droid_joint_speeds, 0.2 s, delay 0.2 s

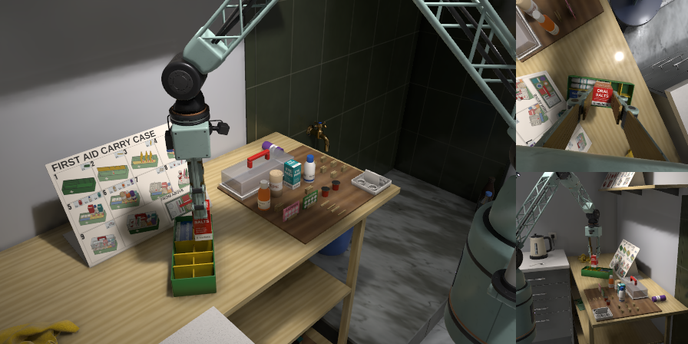R joints -40 39 98 -1 44 -13, 639 505 200, 0 -2 -100, -80 59 -1, 45. Torso joints 165. Camera -123 1015 847, 62 -58 -52, -69 -73 0

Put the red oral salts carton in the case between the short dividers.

[0.00, 0.02, 0.01, 0.00, -0.03, 0.00, 0.77, 0.000]
